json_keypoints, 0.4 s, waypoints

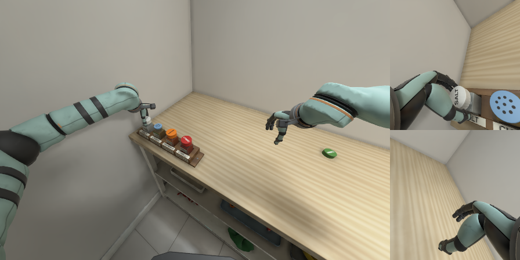R 494 -238 177, 0 0 -100, 100 0 0, 56, tips 13 5 104, 18 73 105, 3 73 105. L 642 281 102, -1 -1 -100, -96 -29 1, 55, tips 12 -6 105, 18 -73 106, 3 -73 105. Base. Camera 159 6 494, 73 5 -68, 6 -100 -1
{"right": {"points": [493.9, -238.0, 297.3, 456.4, -237.7, 177.2, 532.0, -237.8, 177.3], "thumb": [12.6, 5.0, 104.3], "index": [18.0, 73.1, 105.5], "middle": [3.3, 73.4, 105.4]}, "left": {"points": [642.9, 282.4, 221.6, 606.6, 270.5, 101.9, 678.0, 291.9, 101.3], "thumb": [12.4, -5.7, 104.8], "index": [18.0, -72.6, 105.8], "middle": [3.1, -73.0, 105.5]}, "base": [0.0, 0.0, 0.000]}

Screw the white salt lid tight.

{"right": {"points": [494.6, -238.4, 296.9, 456.9, -238.0, 176.8, 532.5, -238.1, 176.9], "thumb": [12.8, 5.1, 104.3], "index": [18.0, 72.9, 105.5], "middle": [3.3, 73.2, 105.4]}, "left": {"points": [643.7, 283.2, 221.3, 629.0, 250.7, 101.5, 659.0, 314.3, 101.2], "thumb": [12.4, -8.7, 104.8], "index": [18.0, -70.6, 105.8], "middle": [3.1, -69.0, 105.5]}, "base": [0.0, 0.1, 0.000]}
